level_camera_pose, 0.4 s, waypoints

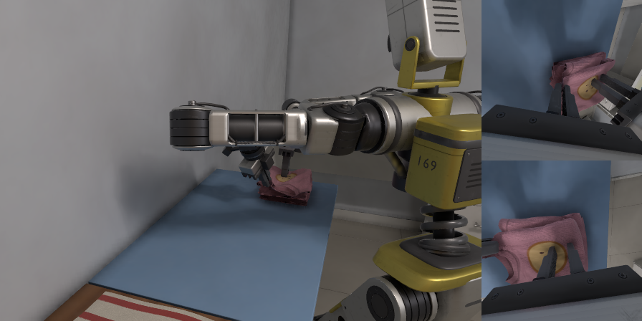R 155 426 1139, -6 100 1, 24 0 97, 22. L 88 419 1036, 35 85 39, 52 -52 68, 4. Base. Camera 492, 1 32 95, 100 -2 0
R539607535494600501524500597022 L522605509535585539552448568004 B500500500

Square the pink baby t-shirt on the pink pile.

R539607535494600502525500597022 L521605510536585538553448567000
